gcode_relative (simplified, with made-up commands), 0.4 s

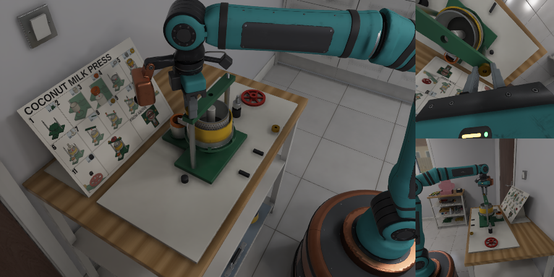R 612 389 256, 0 0 -100, -85 52 0, 26. Camera 183 838 792, 44 -53 -72, -77 -64 0

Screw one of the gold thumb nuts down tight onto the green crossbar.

G91 G1 X0.9 Y0.6 Z-0.2 A0.0 B-0.1 C-46.1 S0.0
